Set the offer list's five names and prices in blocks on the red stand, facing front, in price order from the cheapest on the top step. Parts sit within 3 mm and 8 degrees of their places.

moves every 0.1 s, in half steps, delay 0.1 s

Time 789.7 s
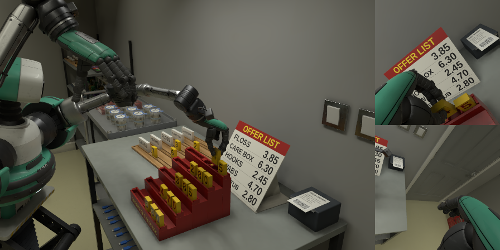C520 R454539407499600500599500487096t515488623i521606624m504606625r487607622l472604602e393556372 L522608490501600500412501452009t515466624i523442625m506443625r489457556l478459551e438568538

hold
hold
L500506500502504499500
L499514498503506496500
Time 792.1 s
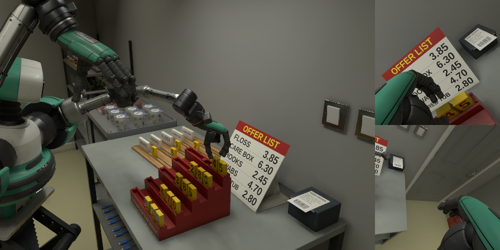C520 R454539407499600500599501487096t515488623i521606624m504606625r487607622l472604602e393556372 L521608491503600501411503455031t514476625i523430626m506430626r490459561l478460556e438568539

L490486544l501500502e489488543
L487508570r500500502e486498569
L487512590r500500502l500500502e481500582
L487524603499498503500r500500502e478510585
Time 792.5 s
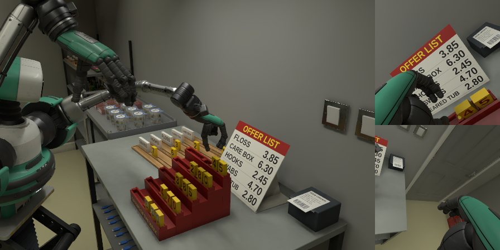C520 R454540407499600500599501487096t515488623i521606624m504606625r487607622l472604602e393556372 L519608504503600501411503455032t514477625i523430626m506430626r490459564l478460558e434566552

L488528605499496503500e473514583
L490530606500496500500r500501501e472516577
L490532606500496500500l501501501e467520575
L488534607500496500500r500501501e464520570
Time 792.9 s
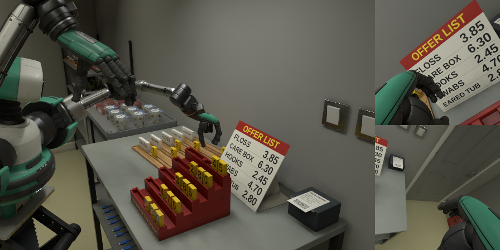C520 R454539407500600500599500487096t515488623i521606624m504606625r487607622l472604602e393556372 L517614526503600500412502452032t514477625i523430626m506430626r490460565l478461559e428570569

L488532607501496502500
L490532606501496502500
L490532606498496501500
L488532607498496501500
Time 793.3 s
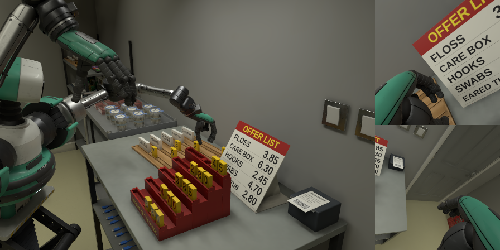C520 R454539407499600500599501487096t515488623i521606624m504606625r487607622l472604602e393556372 L515622548502600500414501450032t514477625i523430626m506430626r490460566l479461560e420575582

L488532607500494500500e458524546
L488534607e462518538
L488532607500496500500
L488534607500496500500
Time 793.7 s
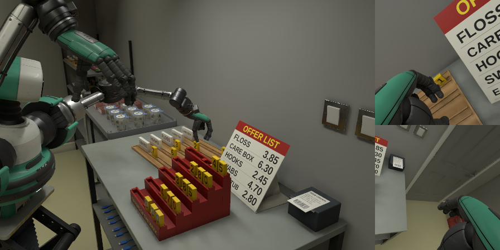C520 R454540407499600500599501487096t515488623i521606624m504606625r487607622l472604602e393557372 L512629571502600499415501447032t514477625i523430626m506430626r490460566l479461560e412580591

L490532606500496500500
L489534604
L489532603500496500500
L489528594
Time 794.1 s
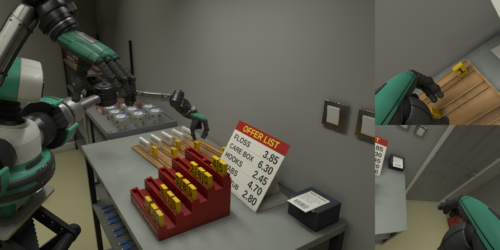C520 R454539407500600500599500487096t515488623i521606624m504606625r487607622l472604602e393556372 L511636593501600499416501445032t514477625i523430626m506430626r490460566l479461560e405586596

L491526579e485506511
L495522555
L496518533
L498512514
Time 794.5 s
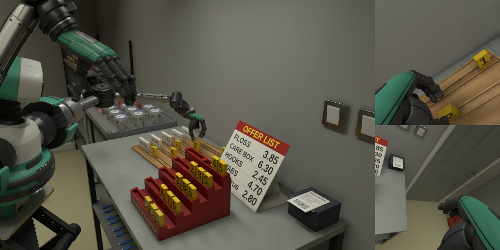C520 R454539407500600500599500487096t515488623i521606624m504606625r487607622l472604602e393556372 L509641606502600499417501445032t514477625i523430626m506430626r490460566l479461560e403587598

hold
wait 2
L500498500
L500500500t501496500i500503500m500504500
L500512500t501494500i500506500m500506500
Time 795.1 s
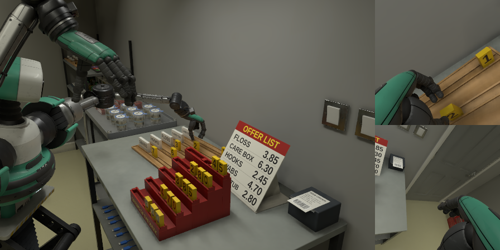C520 R454539407499600500599501487096t515488623i521606624m504606625r487607622l472604602e393556372 L509641606502600499417501444032t514477625i523430626m506430626r490460566l479461560e403587598

L500526500m500506500
L500536500t500495500i500506500m500506500
L500534500t500495500i500506500m500506500
L499526498t500495500i500506500m500506500
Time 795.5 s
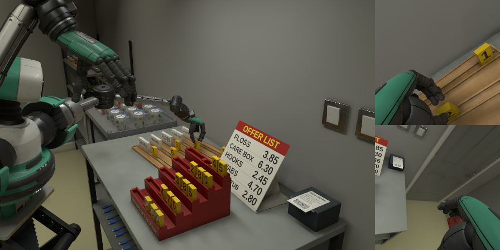C520 R454539407499600500599500487096t515488623i521606624m504606625r487607622l472604602e393556372 L509647606502600499417501444017t515470625i524437626m506438626r490460566l479461560e404589598

L499514498t500495500i500506500m500506500
Lt500500499i500506500m500502499
Lt500495498i500503499m500503498
Lt501489496i499504497m500505497r500499498l500499498
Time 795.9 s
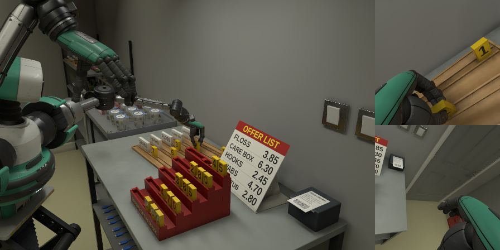C520 R454539407500600500599500487096t515488623i521606624m504606625r487607622l472604602e393556372 L509650606502600499417501444012t515469625i524443626m506442626r490460566l479461560e404589597

Lt502483495i499505497m500506497r500500497l501500497
Lm499507497l501500497
Li499506498r500500497l501499497
L500496500i498507498r500500497l501499497
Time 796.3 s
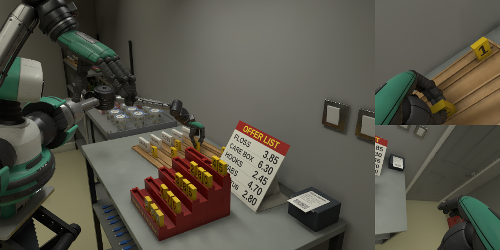C520 R454539407499600500599501487096t515488623i521606624m504606625r487607622l472604602e393556372 L509650606502600499417501444009t515467624i524442625m506442625r490460563l479461557e404589597

L500486500r500500497
L501472497r500499497l500500498
L501464484
L501462464r500499497l500500498
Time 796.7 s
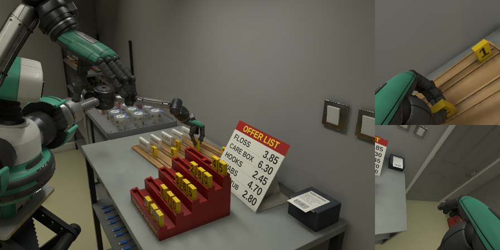C520 R454539407499600500599501487096t515488623i521606624m504606625r487607622l472604602e393556372 L509646606502600499417501444009t515466624i523442626m506442625r490459559l479460554e403588598

L506462438
L508460414
L511456400501502502500t501486496r500499499l500499499e524478484
L509454396e528472480
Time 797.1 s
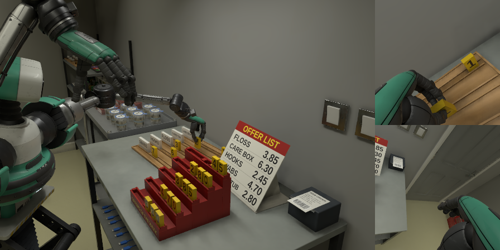C520 R454539407499600500599501487096t515488623i521606624m504606625r487607622l472604602e393556372 L511638591502600499417501444009t515466624i523442626m506442625r490459557l479460552e406585596

L510452394500504500500e530472475
L507452393m500507497r499499499l500499499e533470471
L508454395500504500500
L510454394
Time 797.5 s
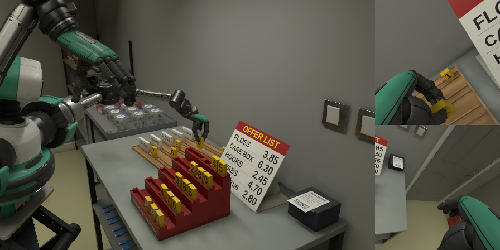C520 R454540407499600500599501487096t515488623i521606624m504606625r487607622l472604602e393556372 L512628569502600500416501446010t515466624i523442626m506442626r490458556l478459551e413579590

L509456392498504501500
L509454392e542466449
L510454394500504500500
L510452394500504500500
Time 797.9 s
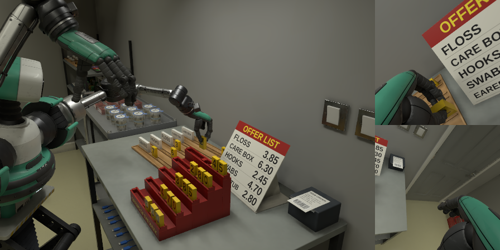C520 R454539407499600500599500487096t515488623i521606624m504606625r487607622l472604602e393556372 L514619547501600500414501448009t515466624i523442626m506442626r489457556l478458551e422573580

L508456390500504500500
L508460390500504500500e536470430
L506464391
L503468393500502500500
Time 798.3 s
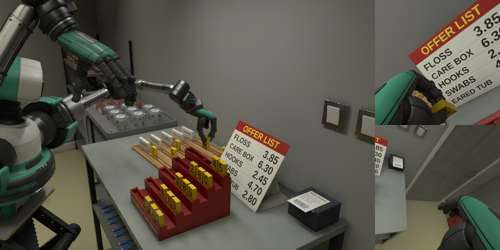C520 R454540407499600500599501487096t515488623i521606624m504606625r487607622l472604602e393556372 L516610524501600500413501451009t515466624i523442626m506442626r489457556l478458551e430567565

L499480399
L497490413499502498500
L496502440e510492460
L495510467
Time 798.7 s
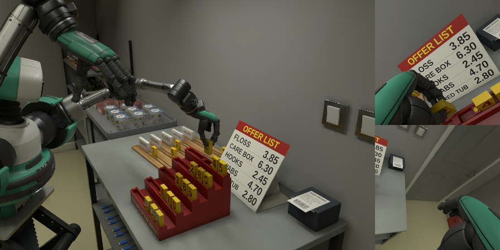C520 R454540407499600500599501487096t515488623i521606624m504606625r487607622l472604602e393556372 L516606504502600500412501452009t515466624i523442626m506442626r489457556l478458551e434565553

L499508487
hold
hold
hold
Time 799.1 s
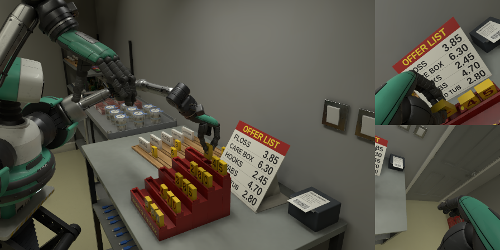C520 R454539407499600500599500487096t515488623i521606624m504606625r487607622l472604602e393556372 L516608501502600500412501452009t515466624i523442626m506442626r489457556l478458551e434565552

L500506500499504503500
L500514500499506503500
L501520502
L500520500500502500500
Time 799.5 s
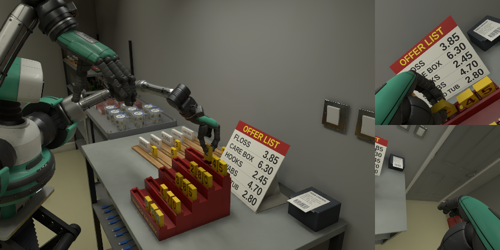C520 R454539407499600500599501487096t515488623i521606624m504606625r487607622l472604602e393556372 L516610501501600499411500454009t515466624i523442626m506442626r489457556l478458551e434567552

L500520500
L500518500
L500514500
L498510501
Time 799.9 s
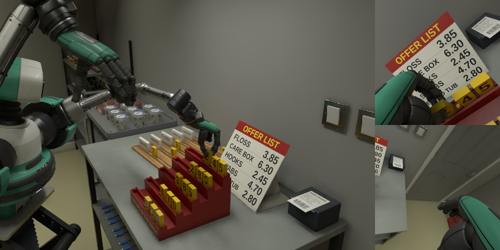C520 R454539407499600500599501487096t515488623i521606624m504606625r487607622l472604602e393556372 L516614501500600499411500455009t515466624i523442626m506442626r489457556l478458551e435568553

hold
hold
hold
L500500500t500493498i499504499m500503499
L500502500t500499500i500501500m500501500
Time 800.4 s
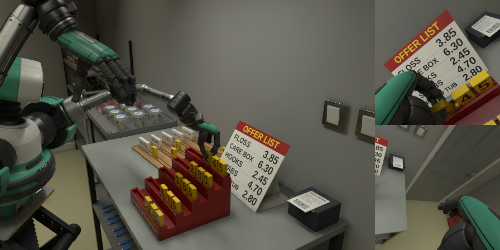C520 R454539407499600500599501487096t515488623i521606624m504606625r487607622l472604602e393556372 L516615501501600499411500455010t515467624i523442626m506442626r489457556l478458551e435568553

Lt500501500i500499500m500499500
Lt500501500i500498500m500498500
L500500500t500502500i500497500m500498500
L500496500t500502500i500497500m500497500
